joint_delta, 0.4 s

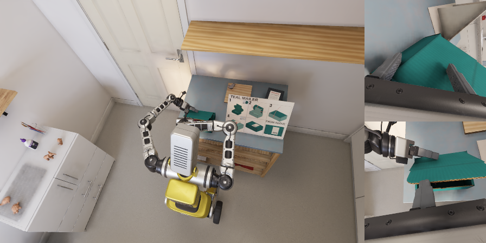R joints 109 -2 -88 101 -114 92 95, 425 109 223, 67 9 -74, 13 -99 0, 0. L joints 85 37 -93 62 -36 64 -24, 570 110 107, 2 -82 -57, -55 -49 68, 94. Torso joints 332. Base. Camera -209 -257 1506, 41 27 -87, 27 -95 -17

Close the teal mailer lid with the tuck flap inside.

R474491470539472501552500 L494489495481505505519501 B500500500
